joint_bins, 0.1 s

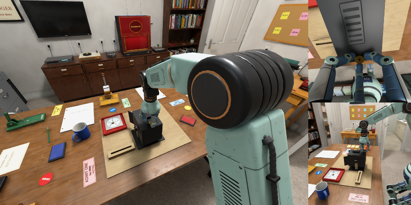R joints 1 13 94 0 63 128, 472 -10 959, -1 0 -100, -63 -78 0, 25, tips 0 -21 147, 18 10 146, -18 10 147. Torso joints 167. Base. Camera 58 172 1431, 72 -35 -60, -43 -90 0

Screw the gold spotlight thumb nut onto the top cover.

128 128 128 127 128 87 52 128 128 128 128 128 128 128 128 128 128 128 128 128
